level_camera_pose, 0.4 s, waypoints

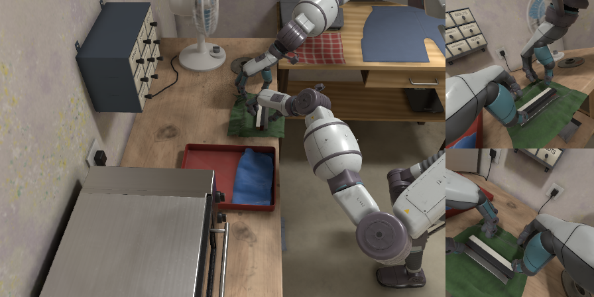R 75 972 1167, -8 99 -10, -100 -8 -5, 43, tips 21 26 153, 30 90 155, 6 90 155. L 106 971 1052, -21 92 34, 85 34 -40, 43, tips 21 -26 153, 30 -90 154, 6 -90 154. Base. Camera 1855, -3 74 67, 100 4 0
R519743542492599490400492495043t500500500i500500500m500500500 L527743513479592534585534460043t500500500i500500500m500500500 B500500500

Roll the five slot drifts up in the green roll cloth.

R526743539476595479405472483043 L528745513473590535583540461043
